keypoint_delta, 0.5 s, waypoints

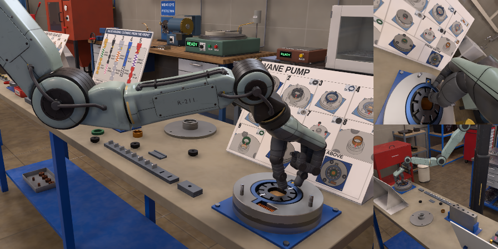R 229 363 715, 0 100 0, 95 0 32, 10, tips 19 34 149, 21 74 150, 9 54 77, -13 50 71. Base. Camera 430, 0 31 95, 100 0 0

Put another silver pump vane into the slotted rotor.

R497491502504500501495500499t500501500i499504500m499497510r500499508 B500500500
